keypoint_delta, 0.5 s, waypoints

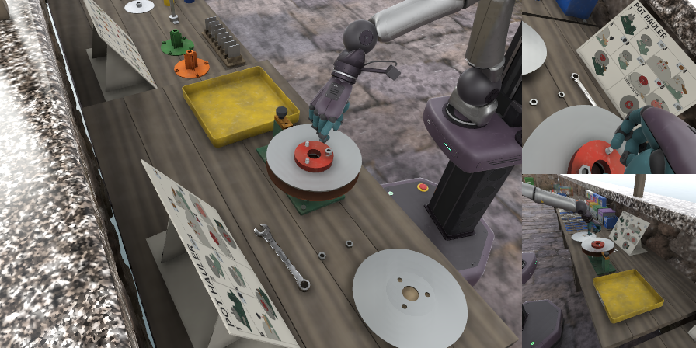R 175 695 776, 0 100 0, -57 0 -82, 17, tips 17 24 106, 17 69 107, 6 43 74, -10 40 65, -21 39 59. Base. Camera 1674, 1 73 68, 100 -1 0

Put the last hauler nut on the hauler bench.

R501540499491500501508500502t500500501i500499501m500500501r500500500l500500500 B500500500
